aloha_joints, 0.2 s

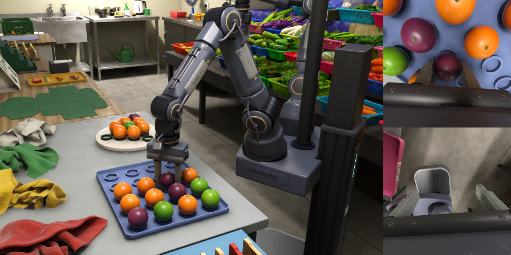R joints -2 6 19 77 -21 104 17, 385 -225 330, 0 0 -100, 0 -100 0, 110. L joints 10 15 -69 107 13 49 23, 175 561 34, 1 0 -100, 96 30 0, 48. Torso joints 462. Base. Camera -442 1309 586, 54 -76 -37, -81 -58 0
[0.180, 0.261, -1.212, 1.862, 0.228, 0.851, 0.410, 0.44, -0.038, 0.101, 0.330, 1.349, -0.368, 1.812, 0.303, 1.00, 0.462, 0.000, 0.000, 0.000]

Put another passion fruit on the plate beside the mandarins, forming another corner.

[0.089, 0.223, -1.262, 1.844, 0.160, 0.892, 0.475, 0.42, -0.038, 0.101, 0.330, 1.350, -0.368, 1.811, 0.303, 1.00, 0.462, 0.000, 0.000, 0.000]
